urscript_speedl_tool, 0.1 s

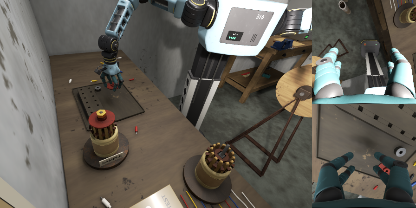R -184 469 697, 1 100 0, -84 1 54, 45, tips 19 -31 131, 19 31 131, -19 30 131, -19 -31 131. L 588 131 443, 0 100 0, -100 0 -7, 112, tips 19 66 131, 19 -66 131, -19 -66 131, -19 66 131. Base. Camera 1390, 7 63 77, 99 -11 0

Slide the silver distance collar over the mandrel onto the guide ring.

speedl(in_tool([-0.005, 0.216, 0.050, -0.02, -0.01, 0.61]), a=5) # right
rq_move(150) # right
set_thumb([0.000, 0.000, 0.000]) # right
set_index([0.000, 0.000, 0.000]) # right
set_middle([0.000, 0.000, 0.000]) # right
set_ring([0.000, 0.000, 0.000]) # right
speedl(in_tool([0.000, 0.000, 0.000, 0.00, 0.00, 0.00]), a=5) # left
rq_move(0) # left
set_thumb([0.000, 0.000, 0.000]) # left
set_index([0.000, 0.000, 0.000]) # left
set_middle([0.000, 0.000, 0.000]) # left
set_ring([0.000, 0.000, 0.000]) # left
set_base([0.000, 0.000, 0.00])
